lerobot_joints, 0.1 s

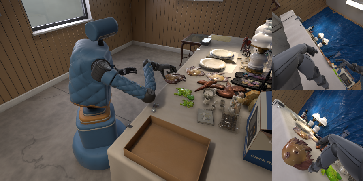R joints 74 25 -67 116 1 -92 69, 647 -79 820, 49 -4 -87, 87 -2 49, 77, tips 17 3 125, 28 96 126, 6 97 125, -13 40 65. L joints -16 65 -30 109 45 55 84, 387 274 701, 33 -93 18, -93 -35 -9, 96, tips 17 13 122, 29 -106 123, 6 -107 125, -18 -107 121. Torso joints 164. Camera 159 -1148 1455, 16 81 -56, 98 -21 -3
{"right_j1.pos": 74.3, "right_j2.pos": 25.4, "right_j3.pos": -67.1, "right_j4.pos": 115.9, "right_j5.pos": 1.5, "right_j6.pos": -91.8, "right_j7.pos": 68.7, "right_grip.pos": 80, "right_thumb_x.pos": 16.8, "right_thumb_y.pos": 2.6, "right_thumb_z.pos": 125.4, "right_index_x.pos": 28.0, "right_index_y.pos": 95.6, "right_index_z.pos": 126.2, "right_middle_x.pos": 5.6, "right_middle_y.pos": 96.5, "right_middle_z.pos": 125.2, "right_ring_x.pos": -13.1, "right_ring_y.pos": 40.3, "right_ring_z.pos": 65.2, "left_j1.pos": -15.6, "left_j2.pos": 65.3, "left_j3.pos": -30.2, "left_j4.pos": 108.8, "left_j5.pos": 44.9, "left_j6.pos": 54.8, "left_j7.pos": 83.5, "left_grip.pos": 100, "left_thumb_x.pos": 16.9, "left_thumb_y.pos": 12.6, "left_thumb_z.pos": 122.0, "left_index_x.pos": 29.1, "left_index_y.pos": -106.0, "left_index_z.pos": 123.5, "left_middle_x.pos": 5.6, "left_middle_y.pos": -106.9, "left_middle_z.pos": 124.6, "left_ring_x.pos": -18.0, "left_ring_y.pos": -107.0, "left_ring_z.pos": 121.0, "t1.pos": 163.7}

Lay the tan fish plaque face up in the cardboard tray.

{"right_j1.pos": 73.7, "right_j2.pos": 20.6, "right_j3.pos": -72.6, "right_j4.pos": 113.1, "right_j5.pos": -11.9, "right_j6.pos": -93.8, "right_j7.pos": 73.6, "right_grip.pos": 81, "right_thumb_x.pos": 16.8, "right_thumb_y.pos": 0.4, "right_thumb_z.pos": 123.6, "right_index_x.pos": 27.6, "right_index_y.pos": 90.6, "right_index_z.pos": 124.5, "right_middle_x.pos": 5.6, "right_middle_y.pos": 93.1, "right_middle_z.pos": 124.5, "right_ring_x.pos": -13.1, "right_ring_y.pos": 39.8, "right_ring_z.pos": 66.8, "left_j1.pos": -15.7, "left_j2.pos": 65.3, "left_j3.pos": -30.1, "left_j4.pos": 108.9, "left_j5.pos": 45.0, "left_j6.pos": 54.9, "left_j7.pos": 83.5, "left_grip.pos": 100, "left_thumb_x.pos": 16.8, "left_thumb_y.pos": 12.6, "left_thumb_z.pos": 122.0, "left_index_x.pos": 29.1, "left_index_y.pos": -105.9, "left_index_z.pos": 123.5, "left_middle_x.pos": 5.6, "left_middle_y.pos": -106.9, "left_middle_z.pos": 124.6, "left_ring_x.pos": -18.0, "left_ring_y.pos": -107.0, "left_ring_z.pos": 121.0, "t1.pos": 163.2}
